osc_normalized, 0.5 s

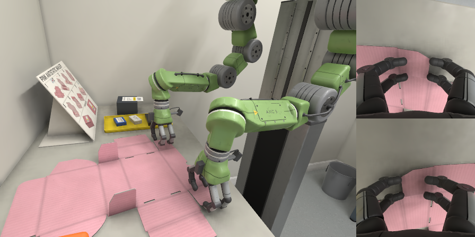R 416 -142 9, 0 13 -99, 0 99 13, 42, tips 18 -33 132, 18 24 129, -18 24 129, -18 -32 131. L 417 165 9, 0 -13 -99, 0 99 -13, 40, tips 18 33 132, 18 -24 129, -18 -23 129, -18 32 131. Base. Camera 692 487 410, -44 -81 -39, -89 45 7

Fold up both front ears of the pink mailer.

[-0.009, 0.201, 0.326, 0.305, -0.003, -0.001, 0.44, 0.000, 0.000, 0.000, 0.000, 0.000, 0.000, 0.000, 0.000, 0.000, 0.000, 0.000, 0.000, -0.003, -0.198, 0.322, -0.303, 0.004, 0.013, 0.45, 0.000, 0.000, 0.000, 0.000, 0.000, 0.000, 0.000, 0.000, 0.000, 0.000, 0.000, 0.000, 0.000, 0.000, 0.000]
